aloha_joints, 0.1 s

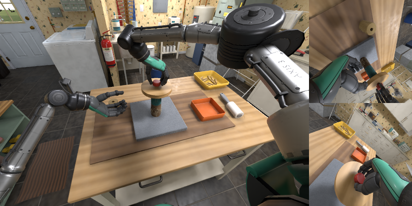R joints 110 20 -113 69 88 -110 137, 552 -195 257, 0 -1 -100, -11 -99 1, 33, tips 15 23 125, 21 70 126, 4 72 126, -12 69 122, -28 72 109. L joints 35 23 -30 99 71 -71 135, 520 -24 222, 20 -98 3, -12 0 99, 42, tips 15 -18 124, 21 -75 125, 4 -76 126, -12 -76 122, -27 -78 109. Torso joints 350. Base. Head -19 40. Camera 96 -27 554, 70 -25 -67, -32 -95 1
[0.619, 0.406, -0.519, 1.732, 1.244, -1.244, 2.357, 0.44, 0.015, -0.018, 0.124, 0.021, -0.075, 0.125, 0.004, -0.076, 0.126, -0.012, -0.076, 0.122, -0.027, -0.078, 0.109, 1.925, 0.344, -1.980, 1.201, 1.534, -1.912, 2.400, 0.34, 0.015, 0.023, 0.125, 0.021, 0.070, 0.126, 0.004, 0.072, 0.126, -0.012, 0.069, 0.122, -0.028, 0.072, 0.109, 0.350, 0.000, 0.000, 0.000, -0.329, 0.698]

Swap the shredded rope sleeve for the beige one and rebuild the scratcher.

[0.618, 0.407, -0.520, 1.735, 1.243, -1.244, 2.359, 0.44, 0.015, -0.018, 0.124, 0.021, -0.074, 0.125, 0.004, -0.075, 0.126, -0.012, -0.076, 0.122, -0.027, -0.078, 0.109, 1.953, 0.416, -1.976, 1.348, 1.458, -1.836, 2.267, 0.17, 0.016, 0.032, 0.123, 0.021, 0.066, 0.125, 0.004, 0.067, 0.124, -0.012, 0.066, 0.122, -0.028, 0.068, 0.109, 0.350, 0.000, 0.000, 0.000, -0.328, 0.698]
